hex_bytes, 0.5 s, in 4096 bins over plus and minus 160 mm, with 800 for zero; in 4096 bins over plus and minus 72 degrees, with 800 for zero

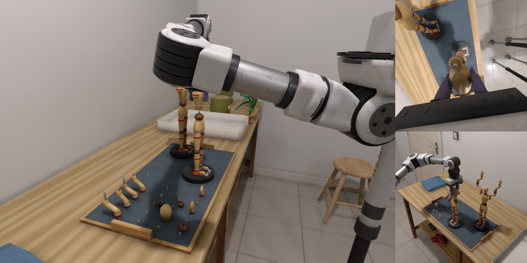R 7 169 814, 1 100 1, 95 -1 -32, 39. Base. Camera 486, 0 34 94, 100 -1 0

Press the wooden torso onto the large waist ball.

81E80C8887F47F47F0BB9800800800
